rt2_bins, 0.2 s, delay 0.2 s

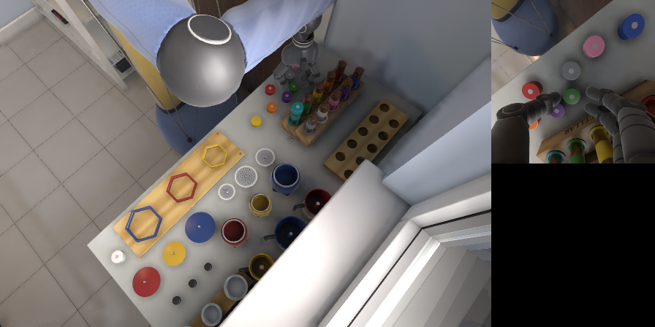R 569 79 824, 0 0 -100, 66 75 0, 43, tips 0 -34 177, 15 32 178, -15 32 178. Base. Camera 866 -471 1655, -26 24 -94, 76 65 -4

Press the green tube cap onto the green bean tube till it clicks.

0 128 127 125 128 128 128 187 128 130 128 128 126 128 128 126 128 128 128 128
